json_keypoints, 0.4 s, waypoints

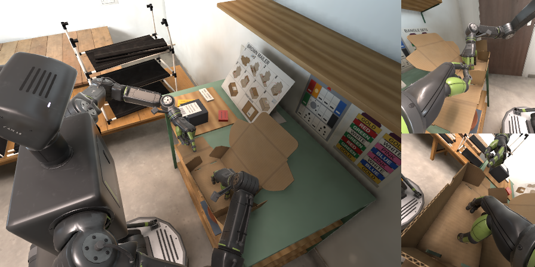R 446 -31 797, 1 0 -100, -8 100 0, 67, tips 15 6 125, 24 89 126, 6 87 125, -10 41 65, -21 39 58. L 375 186 854, -22 -58 -78, -58 73 -38, 0, tips 33 -78 94, 29 -110 122, 6 -41 64, -10 -37 58, -22 -37 54. Base. Camera 206 -403 1611, 26 62 -74, 92 -39 -1
{"right": {"points": [445.7, -31.2, 917.1, 449.8, -74.3, 797.1, 442.8, 12.0, 797.1], "thumb": [15.0, 6.3, 124.6], "index": [23.6, 88.7, 125.7], "middle": [6.3, 87.1, 124.9], "ring": [-9.6, 40.6, 65.2], "little": [-21.3, 38.9, 58.4]}, "left": {"points": [401.5, 256.0, 947.7, 368.9, 193.4, 850.1, 380.5, 178.9, 857.6], "thumb": [32.8, -78.2, 94.2], "index": [28.5, -110.1, 121.8], "middle": [5.7, -40.6, 63.8], "ring": [-10.0, -37.3, 58.4], "little": [-22.1, -37.3, 54.3]}, "base": [0.0, 0.0, 0.000]}

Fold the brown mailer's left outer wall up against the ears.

{"right": {"points": [445.3, -29.7, 907.1, 449.0, -76.6, 788.3, 442.1, 10.5, 785.9], "thumb": [14.9, 5.2, 124.5], "index": [23.3, 87.9, 125.9], "middle": [5.9, 88.7, 125.6], "ring": [-9.6, 40.8, 64.5], "little": [-21.1, 38.9, 58.3]}, "left": {"points": [342.4, 279.4, 897.8, 313.8, 192.7, 819.3, 328.0, 182.0, 828.4], "thumb": [32.7, -78.3, 94.8], "index": [29.8, -109.2, 121.7], "middle": [5.7, -40.6, 63.7], "ring": [-10.1, -37.6, 59.0], "little": [-21.8, -37.8, 54.0]}, "base": [-0.7, 0.5, 0.000]}
